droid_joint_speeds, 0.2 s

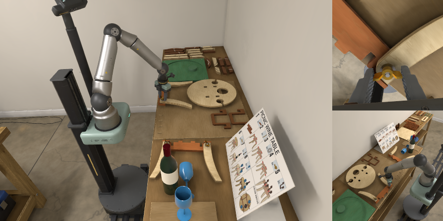R joints -74 33 -44 121 37 45 136, 358 259 66, -9 1 -100, 75 -66 -7, 41. Torso joints 539. Base. Camera 501 -976 929, -8 78 -62, 100 4 -8

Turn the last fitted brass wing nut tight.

[-0.01, 0.00, 0.00, 0.00, -0.01, 0.00, 0.02, 0.52, 0.000, 0.000, 0.000, 0.00]
